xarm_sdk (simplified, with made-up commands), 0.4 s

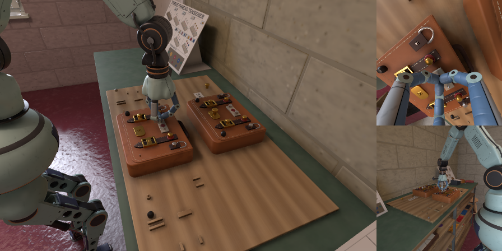R 327 -313 86, 0 0 -100, 11 -99 0, 2, tips 0 -8 133, 8 5 133, -8 5 133. Base. Camera 22 -775 503, 52 57 -63, 75 -66 3
arm.set_servo_cartesian([327.3, -313.0, 86.1, 179.9, 0.0, 6.1])
arm.set_gripper_position(13)
arm.move_thumb(0.0, -8.1, 132.8)
arm.move_index(8.3, 5.0, 132.6)
arm.move_middle(-8.2, 4.9, 132.6)
base.move(0.0, 0.0, 0.0)

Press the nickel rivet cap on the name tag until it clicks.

arm.set_servo_cartesian([327.5, -313.2, 82.4, 179.9, 0.0, 6.1])
arm.set_gripper_position(0)
arm.move_thumb(0.0, -2.7, 130.9)
arm.move_index(3.3, 1.3, 130.7)
arm.move_middle(-3.2, 1.6, 130.6)
base.move(-0.1, 0.0, 0.0)
